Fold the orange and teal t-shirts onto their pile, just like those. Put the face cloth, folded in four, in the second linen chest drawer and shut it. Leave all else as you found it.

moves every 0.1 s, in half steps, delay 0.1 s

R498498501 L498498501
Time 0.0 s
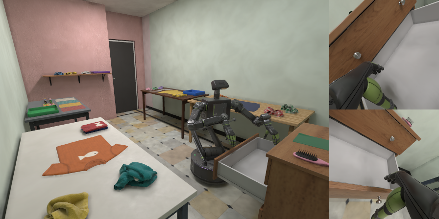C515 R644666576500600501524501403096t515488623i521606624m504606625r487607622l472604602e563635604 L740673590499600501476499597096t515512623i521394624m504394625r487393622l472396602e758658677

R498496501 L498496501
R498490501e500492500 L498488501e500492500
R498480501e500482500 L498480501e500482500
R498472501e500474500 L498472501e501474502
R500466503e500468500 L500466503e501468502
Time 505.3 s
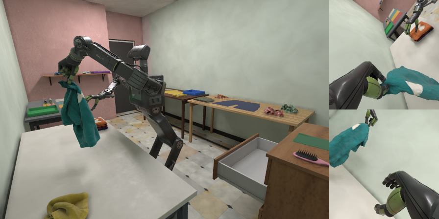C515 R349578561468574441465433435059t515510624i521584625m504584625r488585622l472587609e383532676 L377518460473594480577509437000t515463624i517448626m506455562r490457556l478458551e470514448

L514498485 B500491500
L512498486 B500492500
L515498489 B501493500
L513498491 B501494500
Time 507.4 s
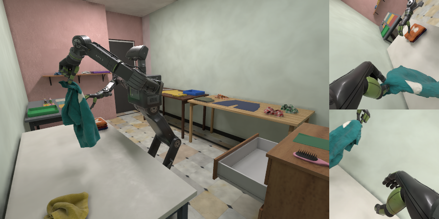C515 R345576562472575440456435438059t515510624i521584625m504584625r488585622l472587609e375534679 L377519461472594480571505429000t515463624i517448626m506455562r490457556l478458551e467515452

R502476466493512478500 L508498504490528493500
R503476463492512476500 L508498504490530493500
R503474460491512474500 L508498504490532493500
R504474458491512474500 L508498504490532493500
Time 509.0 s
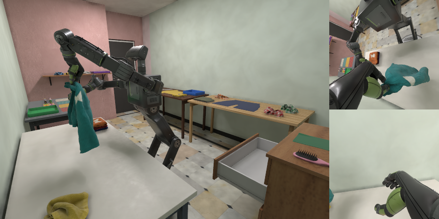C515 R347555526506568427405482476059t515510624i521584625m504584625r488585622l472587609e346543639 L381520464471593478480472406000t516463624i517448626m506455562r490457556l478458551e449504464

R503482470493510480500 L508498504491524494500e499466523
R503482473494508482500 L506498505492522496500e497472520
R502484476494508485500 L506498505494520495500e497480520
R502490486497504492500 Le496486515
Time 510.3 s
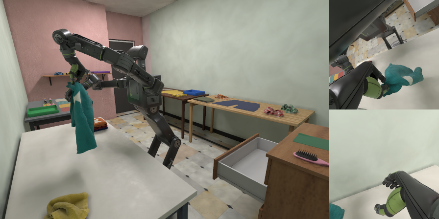C515 R347550516512562422401500485059t515510624i521584625m504584625r488585622l472587609e343542628 L383520464471593478458467416000t516463624i517448626m506455562r490457556l478458551e449495469

hold
L503498500
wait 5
R504498499500498500500t500502500i500499500m500499500r500499500
R505500494500492500500t500505500i500498500r500495500l500495500 L506498501500502500500
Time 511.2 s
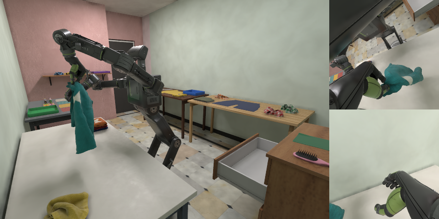C515 R347550517512562422401500485059t515510624i521584625m504584625r488585622l472587609e343542628 L382520464470593478457466416000t516463624i517448626m506455562r490457556l478458551e450495469

R505500486500484500500t501517499i500492500m500496500 L508498501497506500500
R507500482500478500500t500506500i500497500m500498500 L510500503494510499500
R509502479500474500500t501518497i500490499m500493499 L510498503494510499500e502492503
R509504476500470500500t499493500i500501500m500498500 L511498502494510499500e504490505
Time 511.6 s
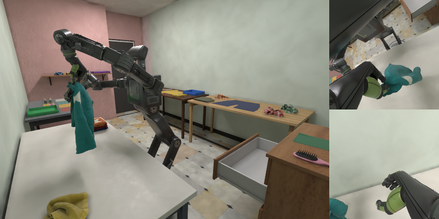C515 R348551514520562424403500475044t516521624i521579626m504581625r488580622l472582609e343543628 L383520464469592477454465419000t516463624i517448626m506455562r490457556l478458551e450495469

R511504475500468500500 L511498502494512499500e504490505
R512502472500468500500 L511498502494512499500e502492503
R510502470500466500500 L512498503493512498500e504494502
R512504469500464500500 L512500503493514498500e505494504
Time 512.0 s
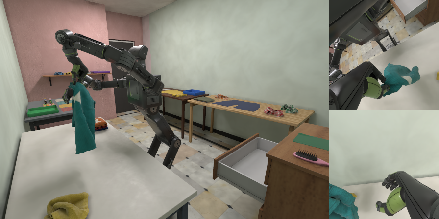C515 R350552509535562430410501456047t515517624i521579625m504579625r488580622l472582609e343543627 L385520465468592476448462423000t516463624i517448626m506455562r490457556l478458551e452493469

R512504469498464501500 L511498502493514500500
R512502469498464501500 L513496501493514500500
R514504468500464500500 L514498502493514498500
R512506466501464502500 L512498503493514498500
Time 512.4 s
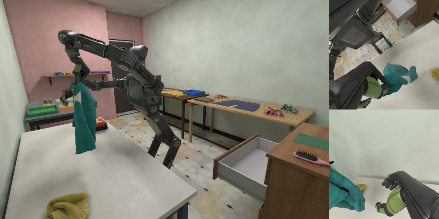C515 R353553502555561443428500431050t515514624i521579626m504579625r488580622l472582609e342543621 L387520465466591475439458432000t516463624i517448626m506455562r490457556l478458551e454491469

R512506466501464502500 L512498503492514499500e505492504
R514504468498464501500 L513498501492514499500e508490504
R515504469498464501500 L511498502493512498500e505494504
R514504472500466500500 L512498503494512499500
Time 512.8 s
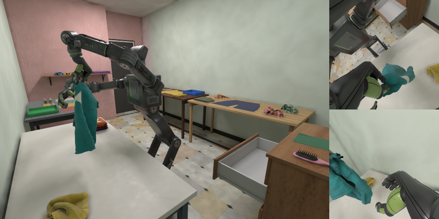C515 R356555495568561460449500414050t515514624i521579626m504579625r488580622l472582609e342546609 L389520465465590473432456442000t516463624i517448626m506455562r490457556l478458551e456490469

R514502472500468500500 L512498503494512499500
R513502473500472503500 L511498502494510499500
R512502476498474501500 L508498501494510499500
R510502480500476500500 L508498504494510499500e504494505
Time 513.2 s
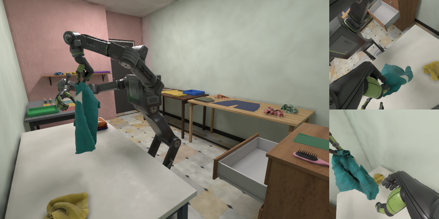C515 R359556489575562477471500404050t515514624i521579626m504579625r488580622l472582609e345548596 L391520465463589473427454449000t516463624i517448626m506455562r490457556l478458551e458489469

R508502484500478500500 L508498504496508498500e505490506
R506498491
hold
hold
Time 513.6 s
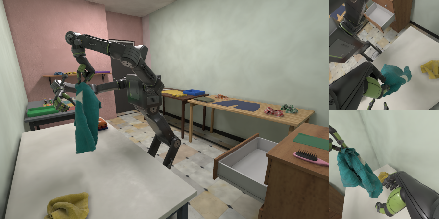C515 R360556485578561488485500401050t515514624i521579626m504579625r488580622l472582609e348547586 L392520465462588472424453455000t516463624i517448626m506455562r490457556l478458551e459487469

R502498503500500500500
hold
hold
R501498502
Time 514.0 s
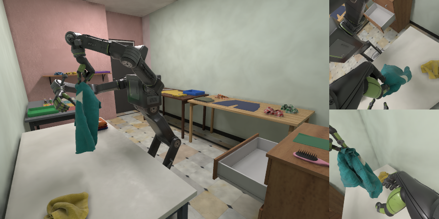C515 R360556486578561488485500401050t515514624i521579626m504579625r488580622l472582609e348547585 L392520465462588472424453455000t516463624i517448626m506455562r490457556l478458551e459487469

L501498504
hold
hold
hold
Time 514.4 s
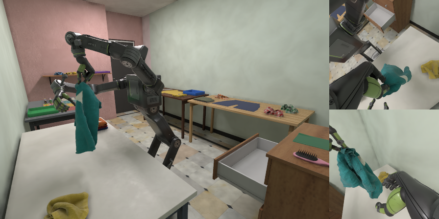C515 R360556485578561488485500401050t515514624i521579626m504579625r488580622l472582609e348547585 L392520465462588472424453455000t516463624i517448626m506455562r490457556l478458551e459487469

hold
hold
hold
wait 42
R507494502500508500500t500505500i500495500m500495500r500495500l500496500
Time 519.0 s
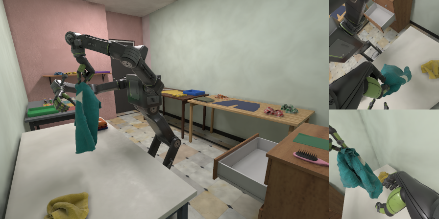C515 R360556485578561488485500401050t515514624i521579626m504579625r488580622l472582609e348547585 L392520465462588472424453455000t516463624i517448626m506455562r490457556l478458551e459487469

R514490502499518498500t501509500m500498500l500495500
R520488503499524498500t500504500m500496500l501497500
R521484502499528498500t501512499i500493499m500497500l501498500e487492539
R523482501498530497500t500499500i500499500m499500500e487486539
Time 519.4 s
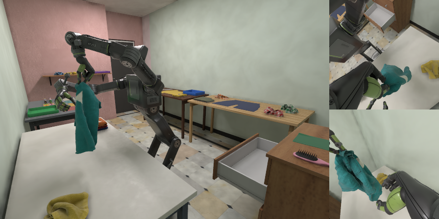C515 R362555485577561480474500403040t515521624i521575626m504576625r488575622l472578609e346548591 L392520465462588472424453455000t516463624i517448626m506455562r490457556l478458551e459487469

R526482501498532497500m499500500
R526482501498532497500
R526480501498532497500
R524482499499530496500
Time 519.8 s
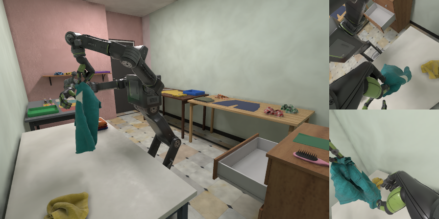C515 R367552484571559461453499412038t515521624i521574625m503575625r488575622l473577609e343544599 L392520465462588472424453455000t516463624i517448626m506455562r490457556l478458551e459487469

R524484499499528496500
R522486499498526497500
R517488500498522497500
R510492500
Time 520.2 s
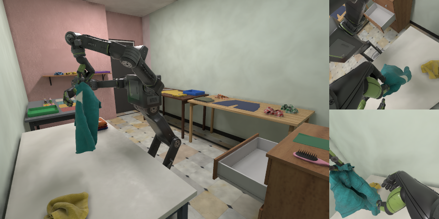C515 R371549483563557447436499424039t515520624i521574626m503574625r488575622l473577609e342538602 L392520465462588472424453455000t516463624i517448626m506455562r490457556l478458551e459487469

R506494501500504500500e501492494
Re500492497
hold
R503500500i500499500r500498500l500498500
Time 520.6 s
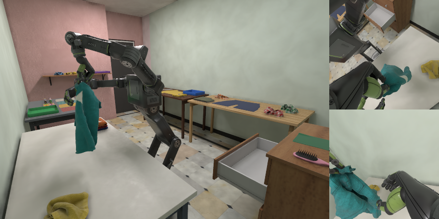C515 R372548483560556443431500427039t515520624i521574626m503574625r488575622l473577609e342537602 L392520465462588472424453455000t516463624i517448626m506455562r490457556l478458551e459487469

R505496489500492500500t500506500i500496500m501499500
R505490476500484500500t500500501i500499500m501500500
R509486469500478500500t500507499i500496499m500498500
R514488465502474499500t500499500i500501500
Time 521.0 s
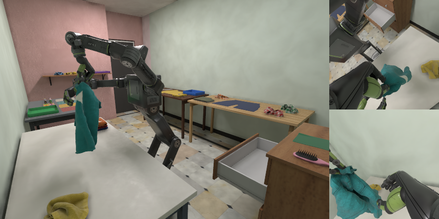C515 R373547480563556447436500424035t515523624i521571626m504574625r488573622l473575609e343536599 L392520465462588472424453455000t516463624i517448626m506455562r490457556l478458551e459487469

R519490461502472499500
R524492462499472498500
R530496466497478500500
R533500471498488501500
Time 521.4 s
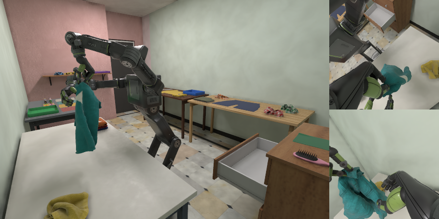C515 R377545472573556461452501412035t515522624i521572625m504572625r488573622l473575609e346538587 L392520465462588472424453455000t516463624i517448626m506455562r490457556l478458551e459487469

R537502476
R539504482
R539504489500500500500e509494481
R534504492e507492485
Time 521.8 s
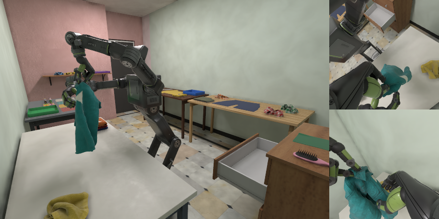C515 R383546467575556465457500410035t515522624i521572625m504572625r488573622l473575609e349539580 L392520465462588472424453455000t516463624i517448626m506455562r490457556l478458551e459487469

R522502496 L500498503
hold
hold
hold
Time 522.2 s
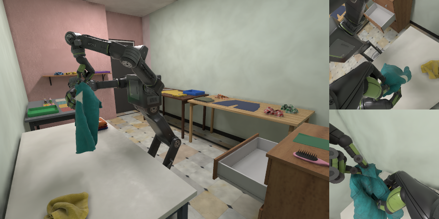C515 R389547465575556465457501410035t515522624i521572625m504572625r488573622l473575609e350538578 L392520465462588472424453455000t516463624i517448626m506455562r490457556l478458551e459487469

hold
hold
R499498506
hold
hold
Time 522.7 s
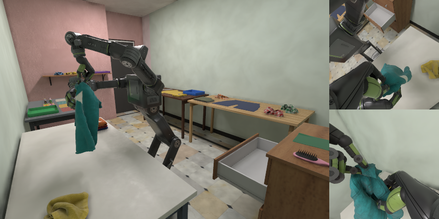C515 R389547465575556465457501410035t515522624i521572625m504572625r488573622l473575609e350538579 L392520465462588472424453455000t516463624i517448626m506455562r490457556l478458551e459487469

hold
hold
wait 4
Rt500504500i500495500m500495500r500494500l500496500
hold
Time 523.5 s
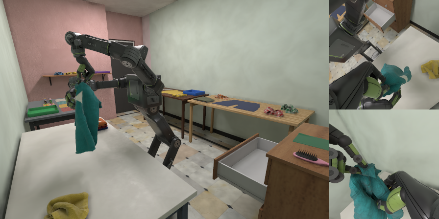C515 R389547465575556465457501410035t515522624i521572625m504572625r488573622l473575609e350538579 L392520465462588472424453455000t516463624i517448626m506455562r490457556l478458551e459487469

Rt500504500i500494500m500495500r500494500l500496500
Rt500504500i500494500m500495500r500494500l500495500
Ri500494500m500495500r500494500
Rt500504500i500494500m500495500r500494500l500495500
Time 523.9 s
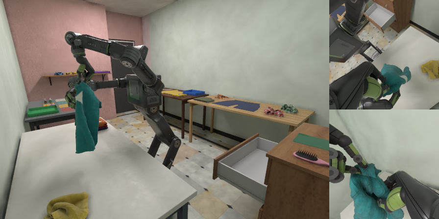C515 R389547465575556465457501410022t515527624i521564626m504565625r488564622l473568609e350538579 L392520465462588472424453455000t516463624i517448626m506455562r490457556l478458551e459487469

Rt500504500i500494500m500495500r500494500l500495500
Rt500504500i500494500m500495500r500494500l500494500
Rt499504500i500494500m500495500r500494500l500494500
Rt499504500i500493500m500495500r500494499l500494500
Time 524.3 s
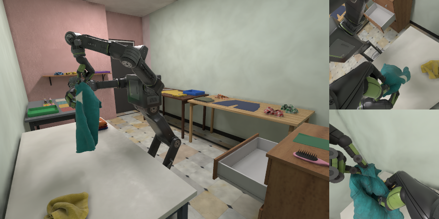C515 R389547465575556465457501410011t516532624i521557626m504559625r488557622l472562610e350538579 L392520465462588472424453455000t516463624i517448626m506455562r490457556l478458551e459487469

Rt500504500i500493499m500495500r500494499l500494500
Rt500505500i500492498m500495500r500494500l500494500
Rt500505500m500495500r500495500l500494500
Rt500506500m500494500l500494500
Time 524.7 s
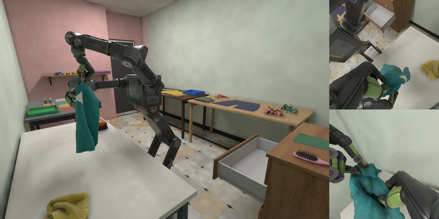C515 R389547465575556465457501410002t515535625i521551626m504553626r487549622l472554610e350538579 L392520465462588472424453455000t516463624i517448626m506455562r490457556l478458551e459487469

Rt500503499m500494499
Rt502517494i499490496m501495497
Rt504532486i498481492m501491495
Rt506543478i497475488m502488493
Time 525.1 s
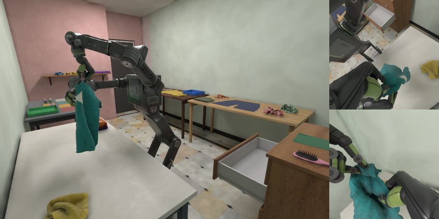C515 R389547465575556465457501410000t515535625i521551626m504551626r487547621l472549610e350538579 L392520465462588472424453455000t516463624i517448626m506455562r490457556l478458551e459487469

hold
Rm503489494
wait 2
Rt505542477m503488493
hold
L502494503t504465482i508535478m500500501
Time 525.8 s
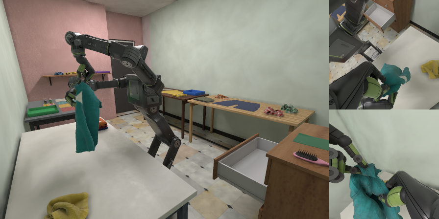C515 R389547465575556465457501410000t515536625i522551626m501550626r487547621l472549610e350538579 L392520465462588472424453455000t516463624i517448626m506455562r490457556l478458551e459487469

L504490502t501483493i503516492m500501505r500500503l500500502
L504486499t500507499i499487500m500499507r500502507l501503505
L504484499t499518500i498476500m500501509r500502506l501503507e500490510
L504486499t499521501i497477499m500501507e501488512
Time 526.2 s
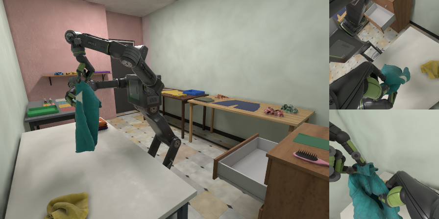C515 R389547465575556465457501410000t515537625i522551626m501550626r487547621l472549610e350538579 L392519464462588472424453455001t516465623i517443625m506455568r490459561l478460554e459487470

L504490502t499514501i498487499m500500502r500500502l500500504
Lt500504500i499497499m500500502r500500502
Lt500499500i500501500r500500502
Lr500500502
